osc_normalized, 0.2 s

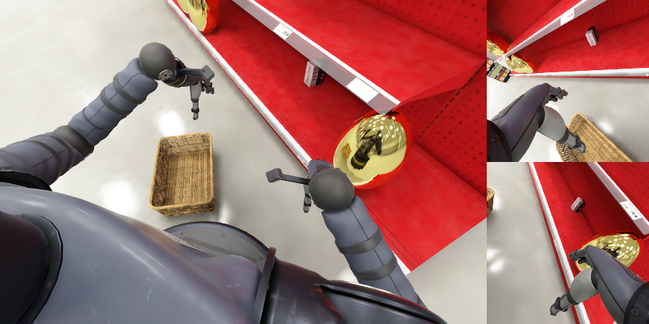R 393 -199 342, 0 0 -100, 100 0 0, 96, tips 15 -12 123, 21 106 124, 4 106 125, -13 107 122, -28 104 102. L 549 159 435, 0 0 -100, -100 0 0, 96, tips 15 12 123, 21 -106 124, 4 -106 125, -13 -107 122, -28 -104 102. Camera 82 -146 889, 52 22 -82, 30 -95 -6

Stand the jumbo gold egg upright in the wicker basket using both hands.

[0.000, 0.000, 0.000, 0.000, 0.000, 0.000, -1.00, 0.000, 0.000, 0.000, 0.000, 0.000, 0.000, 0.000, 0.000, 0.000, 0.000, 0.000, 0.000, 0.000, 0.000, 0.000, 0.000, 0.000, 0.000, 0.000, 0.000, 0.000, -1.00, 0.016, -0.009, 0.003, 0.003, -0.013, -0.003, 0.000, 0.000, 0.000, 0.000, 0.000, 0.000, 0.000, 0.000, 0.000]
